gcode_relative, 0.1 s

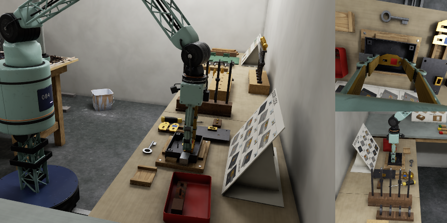R 934 -243 826, 0 0 -100, 0 100 0, 90. Base. Camera 1087 -1349 1362, -20 91 -35, 97 23 4

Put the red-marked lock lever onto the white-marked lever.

G91 G1 X0.0 Y0.0 Z-2.3 A0.0 B0.0 C0.0 S78.4
